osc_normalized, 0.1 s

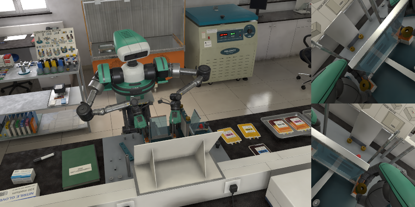R 415 9 85, 0 13 -99, 100 3 0, 22, tips 13 29 124, 24 66 125, 6 66 125, -10 40 61, -21 39 55. L 415 194 86, -9 3 -100, -95 31 10, 22, tips 17 -29 124, 24 -66 125, 6 -66 124, -10 -40 61, -21 -40 55. Base. Camera 1816 -170 1187, -84 15 -52, 21 98 -4

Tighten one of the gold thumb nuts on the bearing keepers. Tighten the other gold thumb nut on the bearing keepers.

[-0.001, -0.004, -0.005, -0.014, 0.003, 0.272, 0.51, 0.000, 0.000, 0.000, 0.000, 0.007, 0.001, 0.000, 0.000, 0.000, 0.000, 0.000, 0.000, 0.000, 0.000, 0.000, 0.003, 0.002, -0.005, 0.010, 0.002, 0.279, 0.52, 0.000, 0.000, 0.000, 0.000, -0.006, 0.000, 0.000, 0.000, 0.000, 0.000, 0.000, 0.000, 0.000, 0.000, 0.000, 0.000, 0.000, 0.000]
